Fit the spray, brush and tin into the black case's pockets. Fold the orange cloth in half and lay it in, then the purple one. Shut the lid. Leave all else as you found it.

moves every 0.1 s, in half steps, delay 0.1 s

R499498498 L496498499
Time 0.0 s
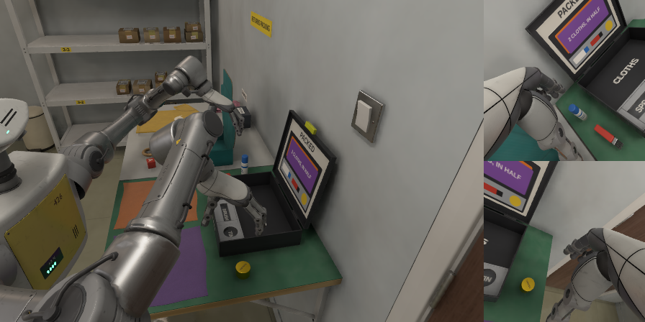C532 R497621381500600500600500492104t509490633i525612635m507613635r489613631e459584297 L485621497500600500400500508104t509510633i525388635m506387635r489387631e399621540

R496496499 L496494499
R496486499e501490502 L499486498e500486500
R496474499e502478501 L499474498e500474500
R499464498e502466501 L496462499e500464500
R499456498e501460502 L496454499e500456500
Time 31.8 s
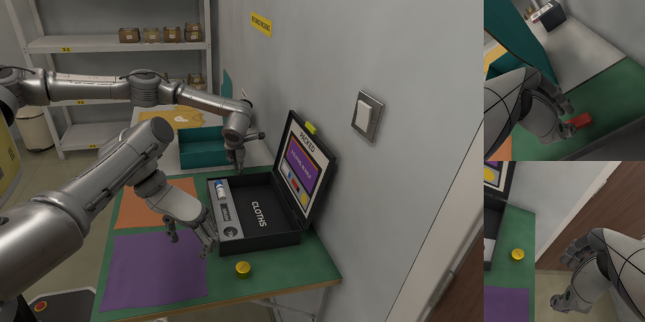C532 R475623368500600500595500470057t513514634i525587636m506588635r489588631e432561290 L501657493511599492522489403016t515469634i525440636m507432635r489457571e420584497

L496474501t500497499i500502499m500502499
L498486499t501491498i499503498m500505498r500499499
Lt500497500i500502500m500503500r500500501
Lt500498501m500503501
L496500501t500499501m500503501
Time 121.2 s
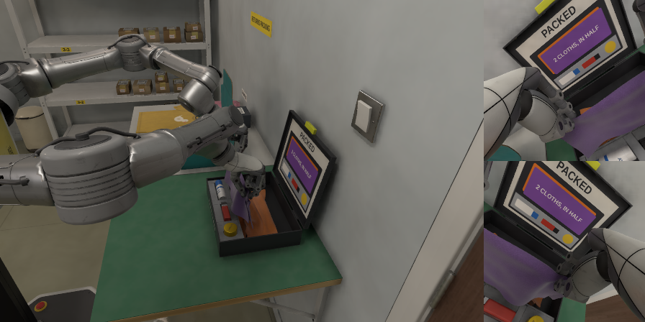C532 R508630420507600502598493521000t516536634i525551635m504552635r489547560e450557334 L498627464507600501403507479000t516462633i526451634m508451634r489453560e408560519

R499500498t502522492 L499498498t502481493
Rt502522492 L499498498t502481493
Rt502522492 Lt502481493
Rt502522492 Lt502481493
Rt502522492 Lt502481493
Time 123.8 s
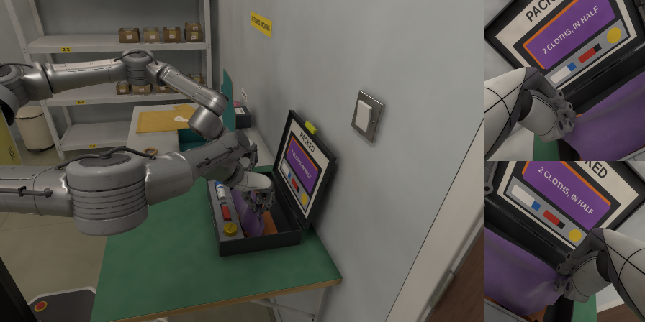C532 R517646421516599503596484522000t516537634i525551635m504552635r489547560e452568338 L509644466518598504404518478000t516462633i526451634m508451634r489453560e412572514

R527540506502500486500t502521492 L527542506504500487500t502481493
R524540505504500487500t502521492 L525542506502500488500t502481493
R520538504504500487500t502521492 L522540505502500488500t502481493
R518534503502500488500t502521492 L520536504504500489500t502481493
R514530502501500490500t502521492 L518532503503500490500t502481493
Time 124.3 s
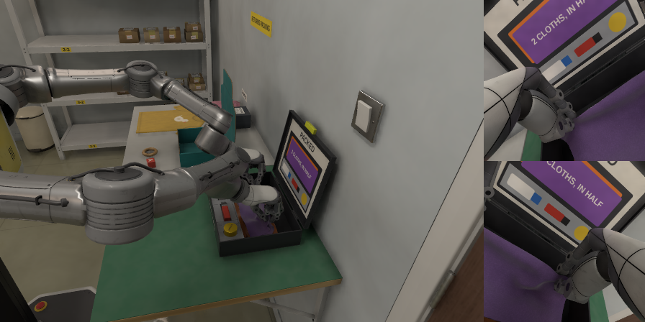C532 R525657423527596506594472521000t516537634i525551635m504551634r489547560e452577343 L517656468528596506406528479000t516463633i526451634m508451634r489453560e415581509

R512526502503500490500t502521493 L513528504501500490500t502481493
R506516502t502521493 L506518502t502481493
Rt502521492 L502504501t502481493
Rt502521492 Lt502481493
Rt502521492 Lt502481493
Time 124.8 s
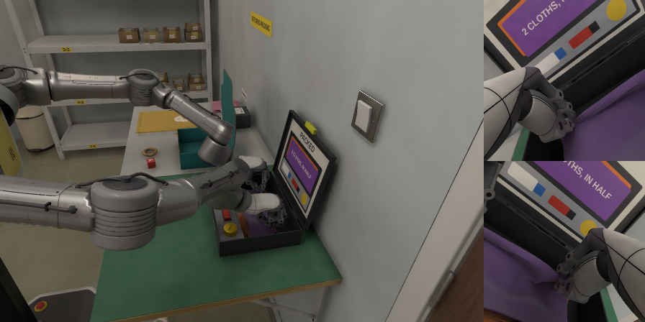C532 R528663424533594508592467521000t516537634i525551635m504551634r489547560e452582345 L521662469533594507408534480000t516463633i526451634m508451634r489453560e415586506

Rt502521492 Lt502481493
Rt502521492 Lt502481493
Rt502521492 Lt502481493
Rt502521492 L496498501t502481493
Rt502521492 Lt502481493
Rt502521493 Lt502481493
Rt502521493 Lt502481493
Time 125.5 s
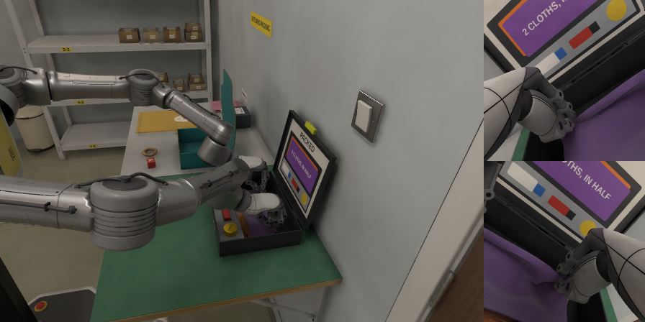C532 R528662424533594508592466521000t516537634i525551635m504551634r489547560e452582345 L521662469534594507408534480000t516463633i526451634m508451634r489453560e415586507

Rt502521492 Lt502481493
Rt502520493i497491496 Lt501482494i497507497m498506496r500501501
Rt501513497i499499499m502500498r500498504 Lt501489497i499499500m499499498r500502504
Rt500503499i500510501m502508500r500497507 Lt500497500i501490501m500489500r500503507
Rt500499501i501513502m502512501r500499506 Lt500502501i501487502m500486501r500501506
Rt499497501i500513501m502511501r500499506 Li500486501m499487501r500501506
Ri500505500m501506501r500499505 Li499493500m499494501r500501505
Ri499500499m500501500
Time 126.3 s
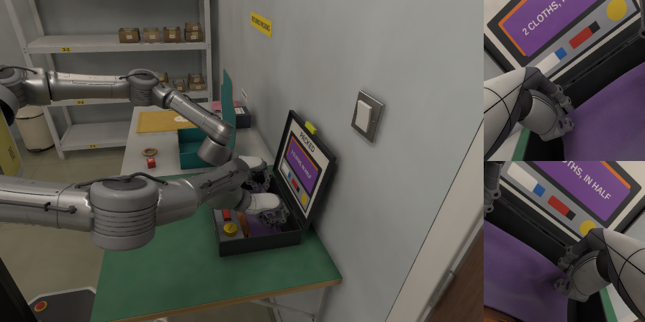C532 R528662424533594508592466521010t516537634i526565637m507564635r489544568e452582345 L521662469534594507408534480009t516463634i526437636m507436635r489456568e415586507

Li500501500r500500501
R502498499501500498500 L500498500501500498500
R513500500500502494500 L506502502502500494500
R520502502500502492500 L512500502502500492500
R522500505502500492500 L516492503502500492500
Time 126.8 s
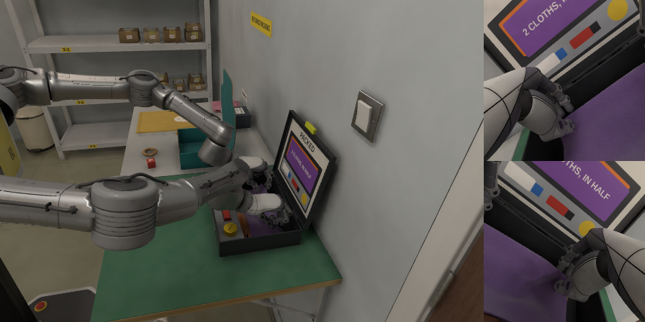C532 R531663424535593507591464520012t516536635i525565636m507565635r489543571e452583346 L522663469536593508409537480012t516464634i526435636m506435635r489457571e415587506

R518486503502500494500 L510474501
R508464500 L494452500499498502500
R495440496499500502500 L482434499498498508500
R481420494498500508500 L478426495499500510500
R475422494498500512500 L478434495499500510500
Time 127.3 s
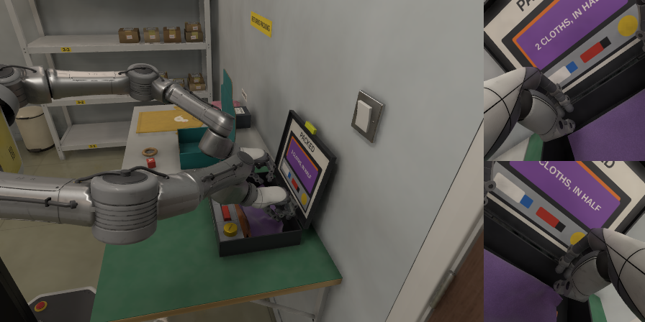C532 R533654424537593508590462520012t516536635i525565636m507565635r489543571e453580346 L523652469535593508409536479012t516464634i526436636m506435635r489457571e415582508

R480440496499500510500 L484450497498500508500
R488464498498500508500 L490470497498502506500
R494484500 L496486499
R496494499 L498494499499500502500
hold
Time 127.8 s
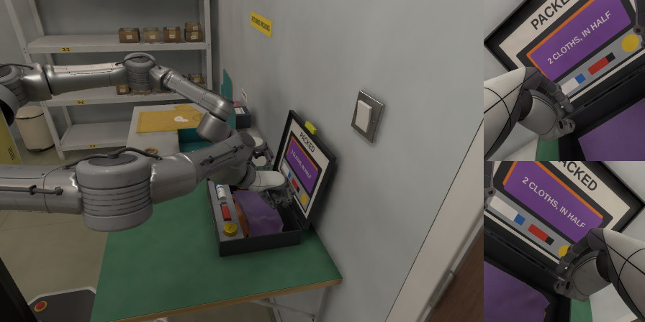C532 R530643424531595506593469520012t516536635i525565636m507565635r489543571e452570343 L520643469530595507407531479012t516464634i526436636m506435635r489457571e414574510

hold
hold
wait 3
R493474504501500498500t500498500i500503500m500503500 L475492507499500502500t500503500i500497500m500497500
R487448509501500496500t499494500i500506500m500506500 L451486516498500506500t499506500i500493500m500494500
R481420515502500494500t499493500i500507500m500507500 L424476529498500508500t499509500i500490500m500491500
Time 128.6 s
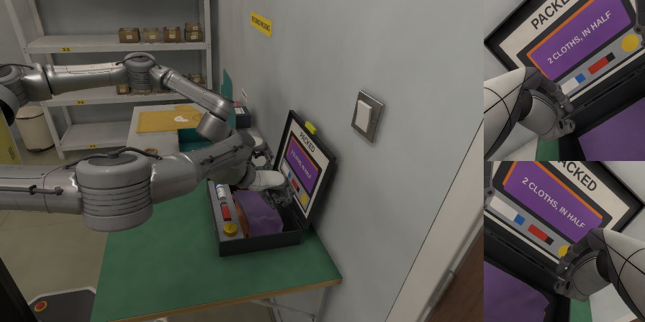C532 R530642424531595506593468520013t516536635i525565636m507565635r489543571e452569342 L518643469529595507407530479014t516464634i526435636m506434635r489457571e413573512

R478406518502500492500 L408472534499500510500t498510500i500489500m500490500
R477396520502500492500 L400472538498500514500t498511500i500490500m500489500
R479396521502500492500 L400474538497500516500t498511500i500490500m500489500
R484398526500500492500 L401472536498500514500t498511500i500490500m500490500
R491398529500500492500 L399472536498500514500
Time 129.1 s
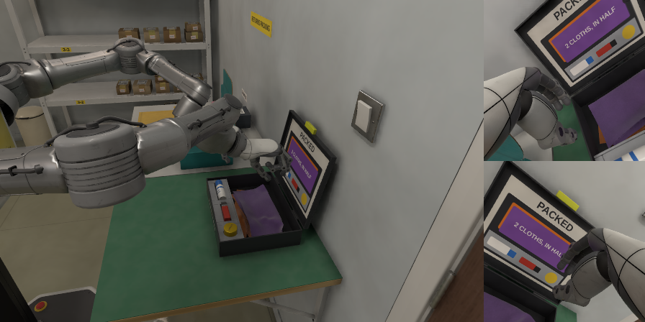C532 R525617429538592509590461520027t515529635i525572636m507572635r489543571e451555341 L495636478521598505405522478045t514480634i526418636m506418635r489457571e400564528

R499400537503500490500 L398470538497500516500
R509406545504500489500 L398470538497500516500
R525422554502500486500 L398472538498500514500
R537438555502500486500 L400472538498500514500
R534458546504500489500 L405474536496500513500
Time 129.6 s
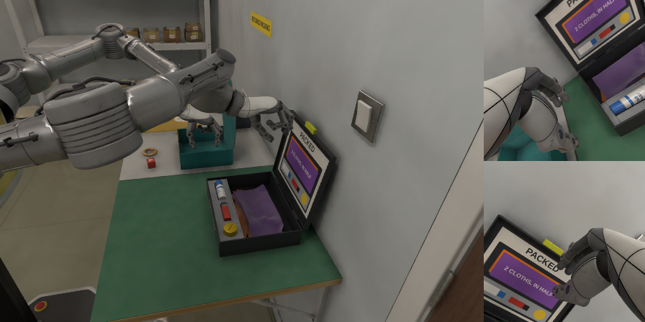C532 R527592440546588510586453519027t515529635i525572636m507572635r489543571e449545349 L468629487510599503403511478059t512487634i526412636m506412635r489457571e381555543

R522470530503500490500 L411474531496500513500
R511484512 L428478522498500512500
R502494501 L450482514500502508500
L473490506
L491496501499500504500
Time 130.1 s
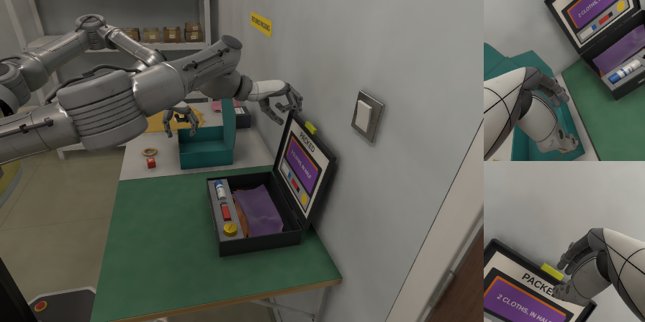C532 R533585448551585511583447518027t515529635i525572636m507572635r489543571e448544358 L447624495502600500402502478059t512487634i526412636m506412635r489457571e363550550

hold
hold
L497498497
hold
R497496495
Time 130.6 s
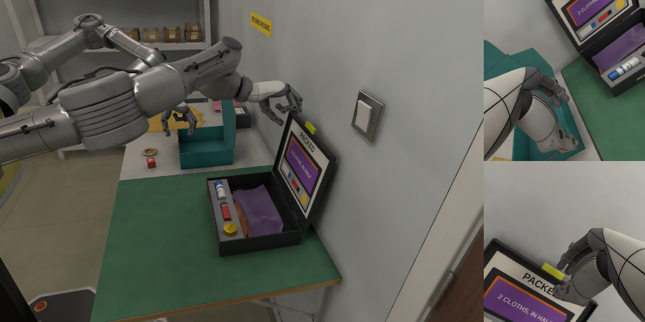C532 R533585448552585511583447518027t515529635i525572636m507572635r489543571e448544358 L446623495500600500402500478059t512487634i526412636m506412635r489457571e362550551

R498496493
hold
hold
hold
R520506502
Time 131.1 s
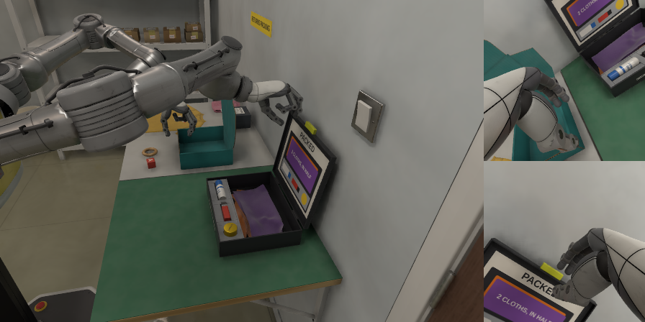C532 R533585447552585511583447518027t515529635i525572636m507572635r489543571e448544357 L446623495500600500402500478059t512487634i526412636m506412635r489457571e362550551

R546514508
R567524514
R571528515
R548534508
R515532500501500496500
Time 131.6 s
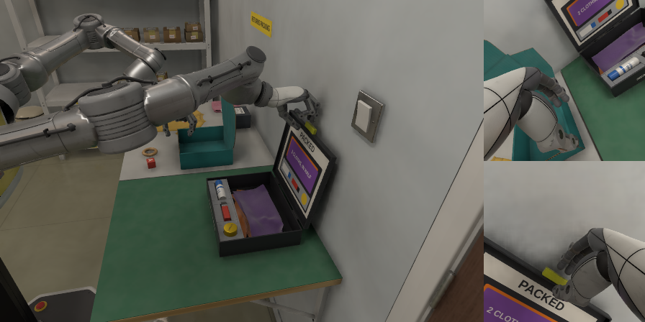C532 R547591451551586511584448518027t515529635i525572636m507572635r489543571e449552368 L446624496500600500402500478059t512487634i526412636m506412635r489457571e362550551

R481516492
R462508486m500503501
R446502484
R433500481m500496499
R420504480499500502500i500497499m500494499
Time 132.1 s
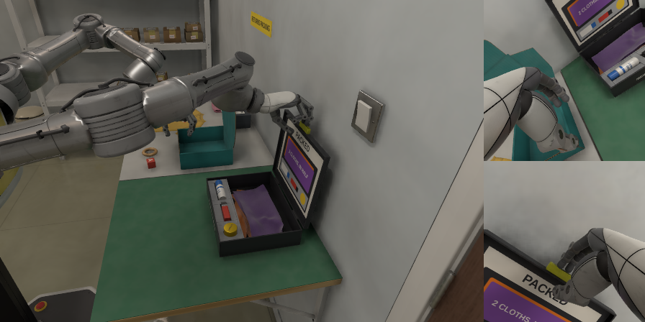C532 R539592449553584512582446518031t515529635i525575636m507578636r489543571e449551364 L446623495500600500402500478059t512487634i526412636m506412635r489457571e362550551

R413510477500500500500i500497499m500493499
R410518479501500496500i500496499m500492499
R414524480500502492500
R417536479502506486500i500499500m499494499
R419546479503510482500i500501501
